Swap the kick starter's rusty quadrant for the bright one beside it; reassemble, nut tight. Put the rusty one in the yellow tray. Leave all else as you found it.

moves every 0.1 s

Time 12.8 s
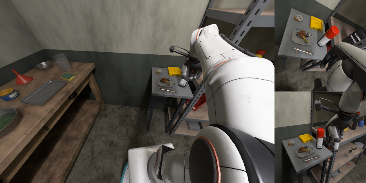C545 R573596367490598482560521578020t523535655i525591657m509562605r486557594l470555585e534531252

R454511517503516499500t501509499i500496500
R453513516504516498500t501506500
R453514515504516497500t500502500
R451515514505516496500t500502500
R453514513505514496500t500503500
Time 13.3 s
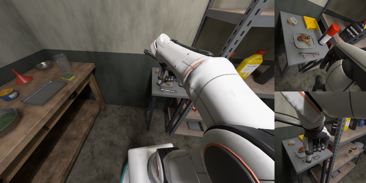C545 R547603376494600493581509557011t524542655i525588657m509562605r486557594l470555585e540531254

R459513510505512496500t500500499
R468511507504509496500t501503498i501496498m500500498r500501498l500501499
R476508505503506497500t500502500i500499500m500500501r500501500l500501500
R486504503502503499500t500503499i500497499m500500499r500500499
Rt500505498i500495498m500500496r500500497l501500497
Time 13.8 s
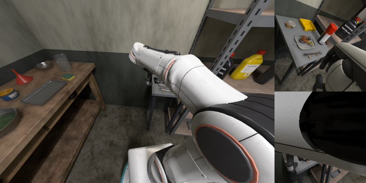C545 R534608380501600500588499547007t524546654i525586656m509561604r486557593l469556584e540530263

Rt500500501i500501500m500500501r500500501l501499500
Rt500499501
Rm500500503
Rm500501501l500500501
hold
R501499499
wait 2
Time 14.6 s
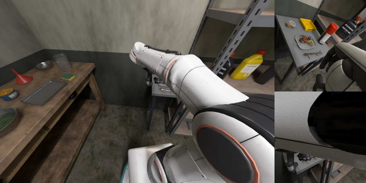C545 R534607380500600500588500547008t524546654i525588656m509562605r486557594l470555585e540530263

hold
B502497500
B508490500
B516480500
B525470500
